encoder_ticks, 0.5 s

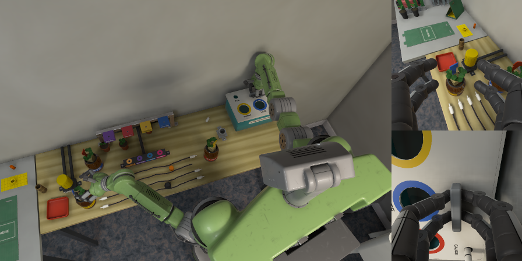R joints 24 58 6 24 34 -110 23, 631 -448 145, -5 0 -100, 98 -20 -5, 7, tips 18 -12 146, 18 12 145, -18 12 146, -18 -12 146. L joints 29 -25 72 68 137 75 -86, 524 544 282, 48 66 -57, 81 -59 0, 57, tips 18 37 147, 18 -37 147, -18 -37 147, -18 37 147. Torso joints 791. Base. Camera -3 323 1446, 40 -25 -88, -49 -87 2
2322,2710,2113,2320,2439,800,2306,7,18,-12,146,18,12,145,-18,12,146,-18,-12,146,2384,1760,2862,2822,3604,2899,1072,57,18,37,147,18,-37,147,-18,-37,147,-18,37,147,791,0,0,2048

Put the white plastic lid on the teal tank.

2322,2791,2022,2264,2398,889,2266,0,18,14,130,18,-23,123,-18,-24,124,-18,26,122,2374,1773,2864,2811,3591,2911,1073,57,18,37,147,18,-36,147,-18,-36,147,-18,36,147,786,0,0,2048
